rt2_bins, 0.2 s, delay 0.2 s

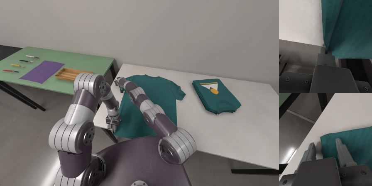R 763 22 821, 70 14 -70, 20 -98 0, 50. L 290 106 822, -34 17 -93, -44 -90 0, 3. Base. Camera 17 -17 1563, 60 -14 -79, -23 -97 0

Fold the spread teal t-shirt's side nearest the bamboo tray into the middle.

0 128 128 128 128 128 128 118 128 128 128 128 128 128 250 128 128 128
